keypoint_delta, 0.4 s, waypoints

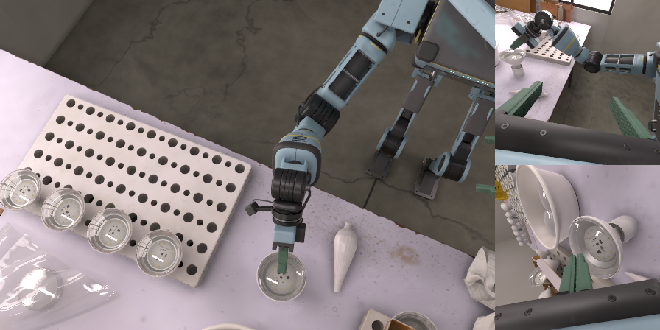R -3 1075 169, -10 65 -75, 10 76 64, 1. L 444 938 362, -88 37 30, 34 5 94, 110. Camera 1257, -7 93 37, 100 8 0

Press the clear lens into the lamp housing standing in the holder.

R498511486501503504500496498 L500500500
